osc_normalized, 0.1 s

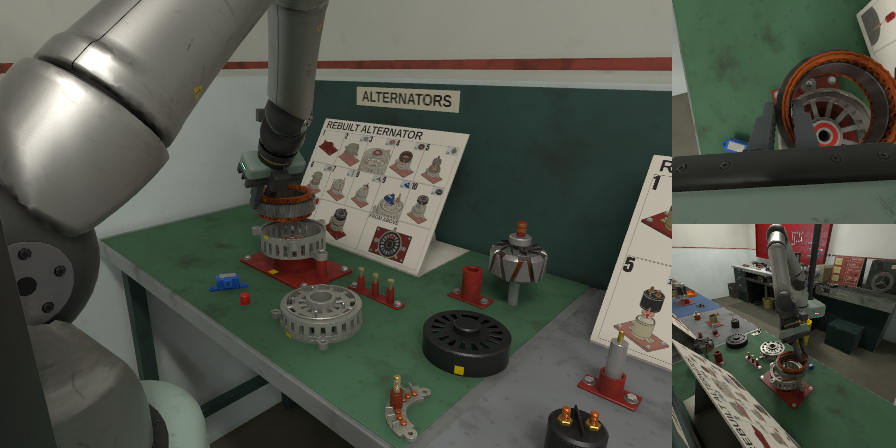R 630 -250 147, 56 16 -81, 27 -96 -1, 17. Base. Camera -272 -118 404, 90 -29 -32, -31 -95 -1

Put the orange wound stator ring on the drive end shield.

[-0.051, -0.014, -0.020, 0.000, 0.000, 0.000, 0.99, 0.000, 0.000, 0.000]
